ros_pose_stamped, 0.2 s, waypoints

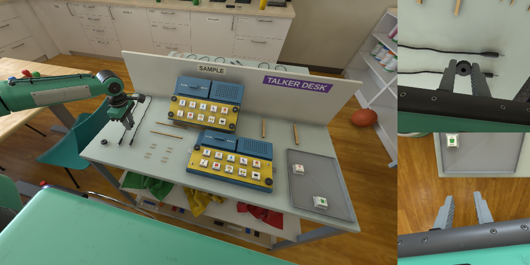R 437 -418 212, 0 1 -100, 99 17 0, 33. L 521 439 61, 0 0 -100, -100 -8 0, 24. Base. Camera 128 21 578, 63 17 -76, 26 -97 0
right_pose: {position: {x: 0.4371, y: -0.4182, z: 0.2116}, orientation: {x: -0.645, y: -0.764, z: -0.001, w: 0.003}}
right_gripper: {position: 0.0327}
left_pose: {position: {x: 0.5211, y: 0.4387, z: 0.0610}, orientation: {x: 0.735, y: -0.678, z: 0.002, w: 0.001}}
left_gripper: {position: 0.0243}
base: {forward: 0.0000, left: 0.0000, turn_left: 0.000}

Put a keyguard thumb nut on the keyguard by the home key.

right_pose: {position: {x: 0.4375, y: -0.4187, z: 0.2108}, orientation: {x: -0.645, y: -0.764, z: -0.001, w: 0.004}}
left_pose: {position: {x: 0.5180, y: 0.3809, z: 0.0719}, orientation: {x: 0.819, y: -0.574, z: 0.000, w: 0.000}}
left_gripper: {position: 0.0088}
base: {forward: 0.0002, left: 0.0002, turn_left: 0.001}
